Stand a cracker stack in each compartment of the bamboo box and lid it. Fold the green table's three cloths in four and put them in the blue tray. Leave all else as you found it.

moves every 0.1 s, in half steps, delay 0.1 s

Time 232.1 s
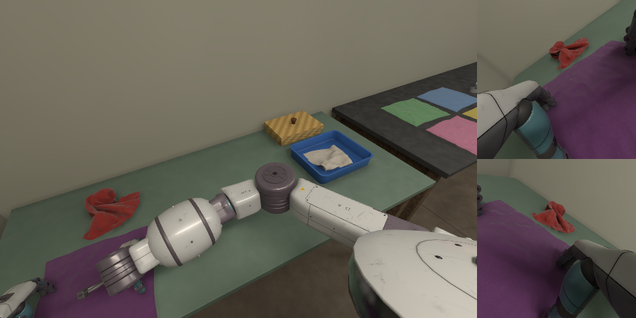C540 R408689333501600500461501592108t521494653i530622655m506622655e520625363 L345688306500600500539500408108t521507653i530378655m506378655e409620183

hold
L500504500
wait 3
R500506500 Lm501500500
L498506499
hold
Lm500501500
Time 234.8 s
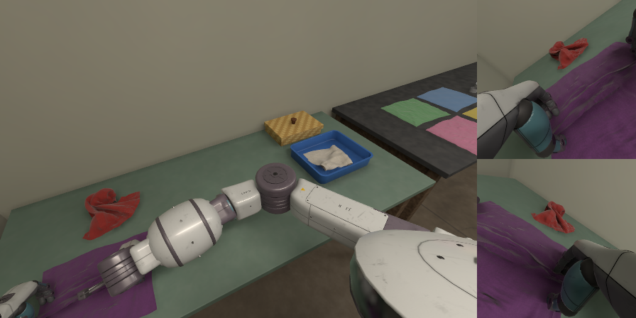C540 R408689333500600500461500592045t522528652i529593654m506595654e520626363 L345688306500600500539500408045t522473652i530409654m506406654e409620183

Lt499502500
Rm500499500 Lm500501500
Rt499500500i500497500m500498500 Lt500499500i500502500m500502500
Rt500509498i500491499m500495499 Lt501490499i500508499m500504500
Rt501519495i500485497m500492498 Lt502480496i500514497m500507498
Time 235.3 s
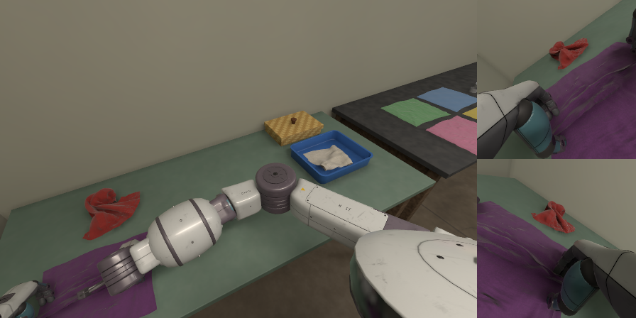C540 R408689333500600499461501592042t522529653i529591654m506592654e520626363 L345688306500600501539501408043t522473652i530409654m506409654e409621183

Rt502526493i500482496m500490498 Lt502474494i500518496m500510498
Rt502520495i500486497m500492499 Lt501479494i500515497m500509498
Rt501512497i500490498m500493499 Lt501487496i500510498m500508499
Rt500507498i500492498m500494499 Lt500493498i500507498m500506499
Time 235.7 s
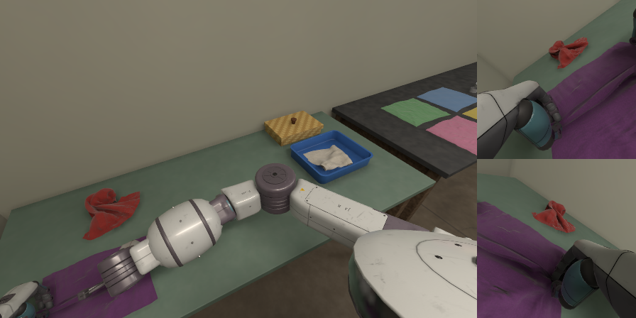C540 R408689333500600500461501592004t523552647i529574651m506581652e520626363 L345689306500600500539500408004t523448647i530428651m506420652e409621183

Rt500505499i500492499m500495500 Lt500496499i500506499m500504500
Rt500501501i500495500m500498501 Lt500499501i500505500m500502501
Rt500498502i500497500 Lt499503502i500502500
Rt500503500i500494499m500497500 Lt500498500i499505499m500502500
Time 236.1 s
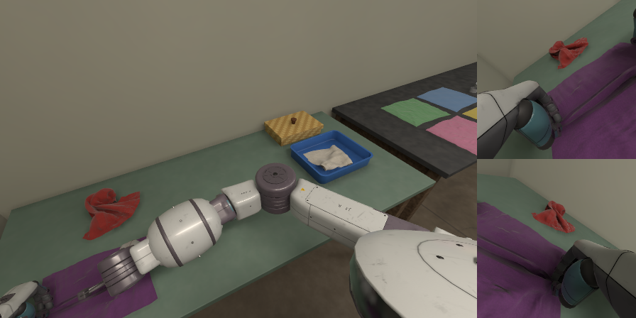C540 R408689333500600500461501592002t523552648i529572652m506576652e520626363 L345688306500600500539500408001t523448648i530429652m506424652e409621183

Rt501509497i500491497m500495499 Lt500492498i499508498m500505500
Rt501510497i500490497m500495499 Li500508498
Rm500496499 Lt501490497i500509497m500504499
Rt502510497i500490497 Lt501489497i500510497m500504499
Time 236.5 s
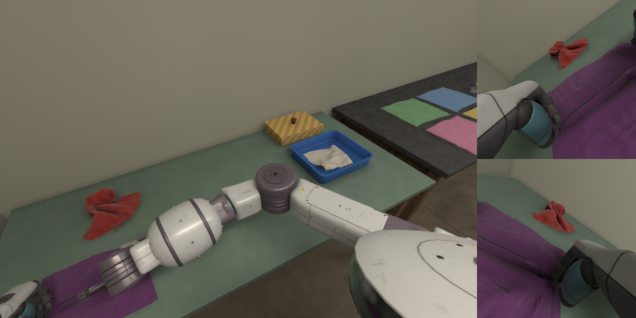C540 R408689333500600500461501592000t522552649i530571653m506573652e520626363 L345688306500600500539500408000t523448649i530429653m506428652e409621183

Rt502511496i500489496m500496499 Lm500504499
Lt501489496i500511497m500504499
Rm500496499 Lt501488495i500512496m500505498
hold
Rt502512496i499488496 Li499512496m500504499
hold
R498500499m500496499 L498502499t501487496
R500488500 L498490499t501487495i499513495m500504498
R500472500t502513495m500495498 L498474499t501486495
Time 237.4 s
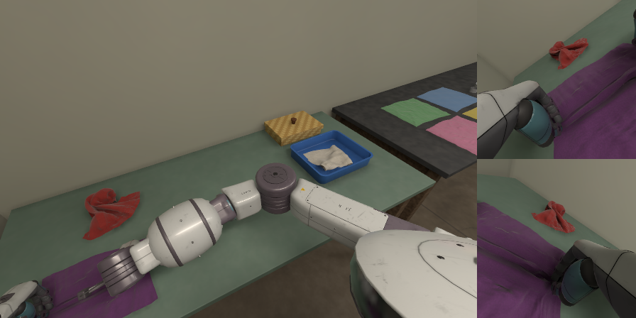C540 R408689333500600500461501592000t522552650i530571653m506572653e520626363 L345688306500600500539500408000t523448650i530430654m506431653e409620183

R500456500i499487495 L500456500m501504499
R503446499i499487496e501468503 L500444500i500514495
R503444502e501464503 L499442502500498500500
R500442504502500501500t502513495e501466503 L499446502t501486495
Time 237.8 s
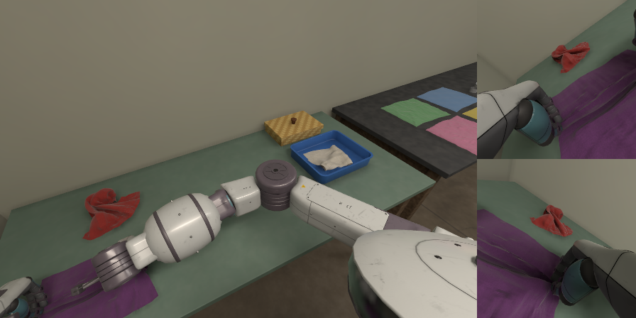C540 R408681333501600499461501592000t522553650i530570653m506569652e521622364 L345680306500600500539500408000t523447650i530430654m506433652e410619183

R498446506t502514495i500487495m500498500e501470503 L500446504i499514495e500484504
R500446507e503470502 L498446506t501485494
R502444508m500498500e503470502 L500442507m500503499
R502444508t502515495i499486495e505470503 L502446508t501484494i499515494
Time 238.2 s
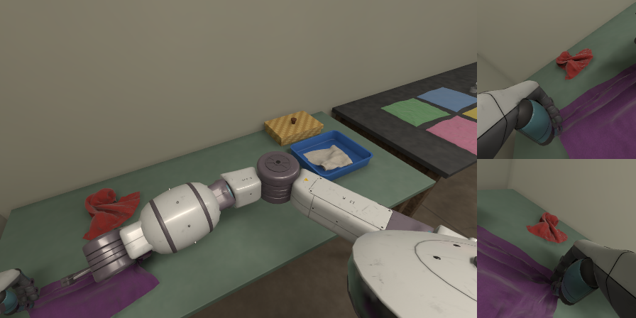C540 R408669334500600500461500592000t522553650i530570654m506567652e521615364 L344668307500600500539500408000t523447651i530431654m507434652e409616183

R501448510m501497499e505464503 L502448508
R500446512500498500500t502515494e506444502 L499444509m500504499
R501444510t502515494i499484494e509440501 L499446509
R502444508m500497499e507454500 L501446510500498500500
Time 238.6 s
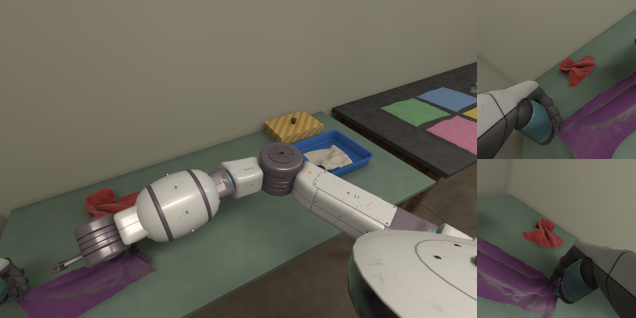C540 R408658336500600500460500592000t522553651i530570654m506567652e522606365 L345657308500600500539500408000t522447651i529431654m506434653e409614185

R502450508t502516494e507466500 L502448508i500516494m500504498
R501458510 L500456507
R500466507m500496499 L498466506t502483493
R501482503i499484494 L501482503
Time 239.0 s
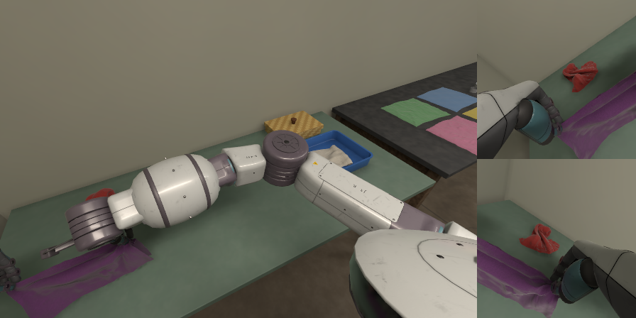C540 R408647338500600500460500592000t522553651i530570655m506567652e523598365 L345645310500600500540500408000t522448651i529431654m506434653e408611188

R499492502
Rt502517493i499483494
R500500500m500496498
hold
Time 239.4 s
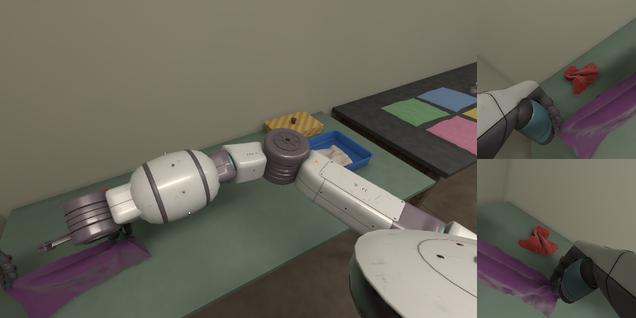C540 R408644339500600500460500592000t522553651i530570655m506566653e524597365 L345643310500600500540500408000t522448651i529431655m506435653e408610189

Rt502518493
hold
Ri499483493
hold
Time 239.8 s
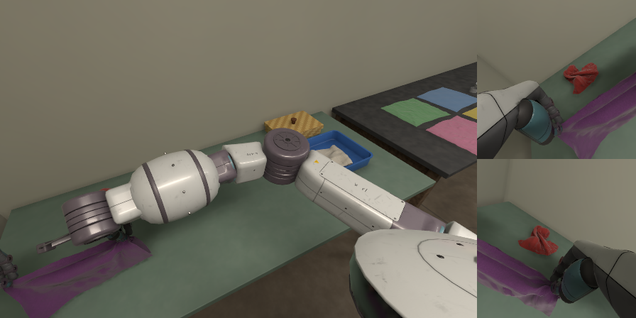C540 R408644339500600500460500592000t522553652i530569655m506565653e524597365 L345643310500600500540500408000t522448651i529431655m506435653e408611189

hold
hold
R511500509 L510500511
R525500521e526478522 L524500522
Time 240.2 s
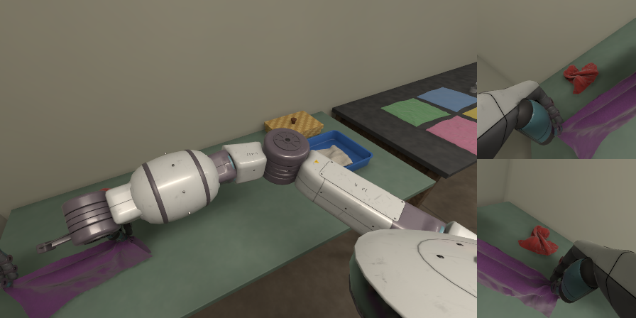C540 R408644339500600500460500592000t522553652i530569655m506565653e524597365 L345643310500600500540500408000t522448651i529431655m506435653e408611189

R542498539e546464536 L542498539
R555496552500498500500e556474546 L557496548
R565496558e567490555 L566496557500498500500
R570500561e569500556 L568502560
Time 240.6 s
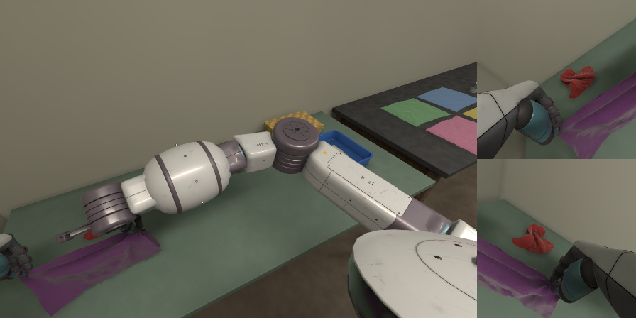C540 R416644346500600501459499591000t522553652i530569655m506565653e532592371 L353643318500600500540500408000t522448651i529431655m506435653e407610191

R569498563e572502554 L567500562
R567498562e576502551 L567498562
R570500561e574502548 L570498561
R570498561e579498544 L568498560
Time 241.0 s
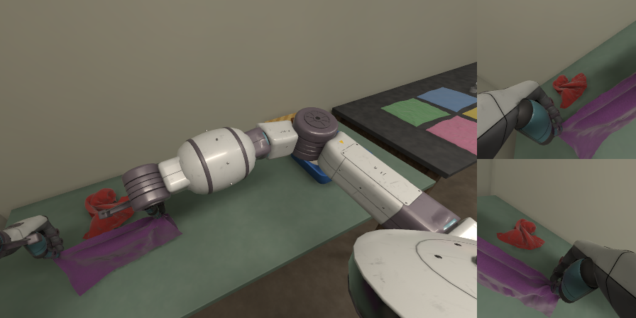C540 R430644359500600500459500591000t522553652i530569655m506565653e547592383 L367643330500600500541500409000t522448651i529431655m506435653e406609197

R570498561498498499500e578502541 L570498561500498500500
R568498560e581502537 L568500560
R569500563e578504534 L568500560
R569500563501500498500e578506531 L568500560
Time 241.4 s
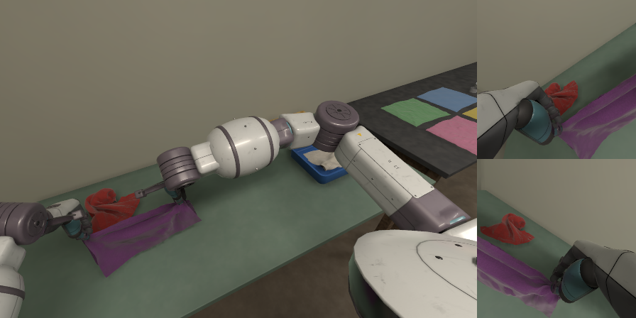C540 R445644371500600500458500591000t522553652i530569655m506565653e564593392 L382643343500600500542500409000t522448651i529431655m506435653e404608206

R567500562e580506527 L567500562
R566500564e579506525 L566500564
R564500567e580518523 L564500567
R563504569e577528521 L563504569
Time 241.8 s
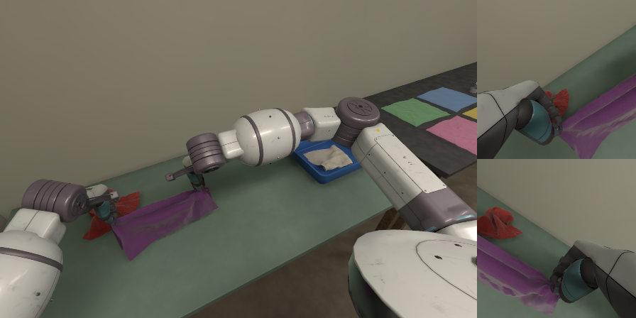C540 R459644385500600500458500591000t522553652i530569655m506565653e581594398 L396643356500600500542500409000t522448651i529431655m506435653e403606218

R559506571e575524517 L559506571500498500500
R556506572e575512513 L556506572
R555510573e570512509 L553510572
R550506577e567514507 L548506576
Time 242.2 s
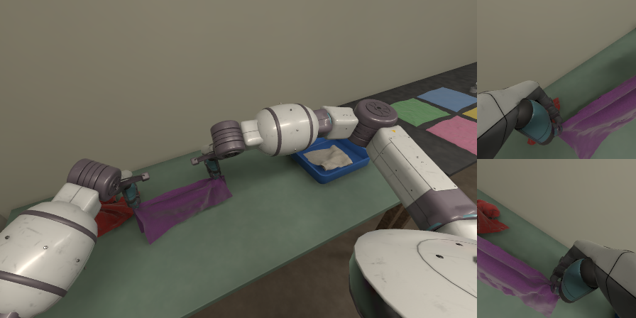C540 R472645400500600500458500591000t522553652i530569655m506565653e597598401 L409644371500600500543500410000t522448651i529431655m506435653e404604233

R546506580500498500500e559512505 L546508580
R546514580e557516503 L545514579
R545514581e551516502 L542512579
R541510581e545512500 L541508581
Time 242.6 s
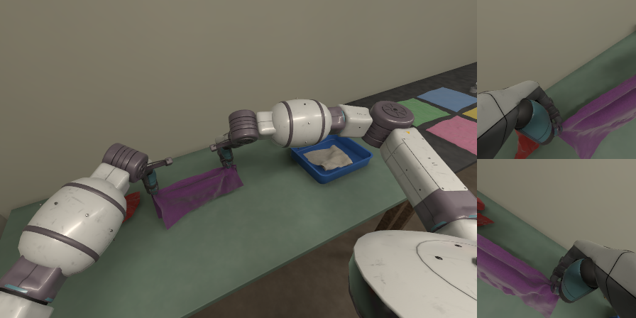C540 R482647416501600500457500590000t522553652i530569655m506565653e609601402 L419646387500600499543499410000t522448651i529431655m506435653e407604250

R540512578e540512500 L540512578
R538510574e536514499 L535512575
R532510565e532510499 L530510564
R526506552 L526508552
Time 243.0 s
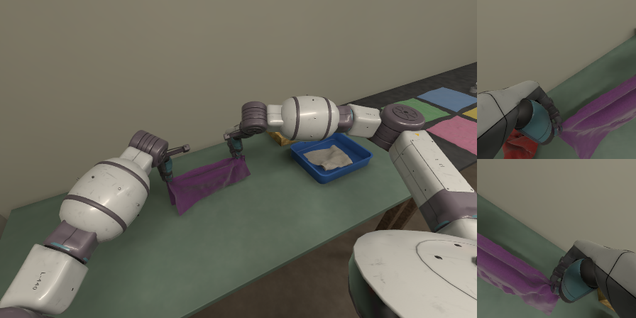C540 R491649433500600499457501590000t522553652i530569655m506565653e618604402 L428648404501600499543499410000t522448651i529431655m506435653e412603267

R519504536 L518506535
R513502525 L511504524
R506502513 L504502512
hold
